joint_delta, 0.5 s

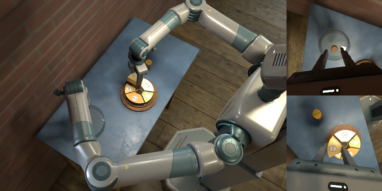R joints 92 11 -96 92 -89 85 22, 585 43 100, 1 0 -100, -86 51 -1, 56. L joints 96 51 -98 90 -86 87 -111, 651 374 133, 0 0 -100, 51 -86 0, 54. Torso joints 719. Camera 233 623 1255, 20 -40 -89, -82 -57 7

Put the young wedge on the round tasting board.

R492497497500493493518497
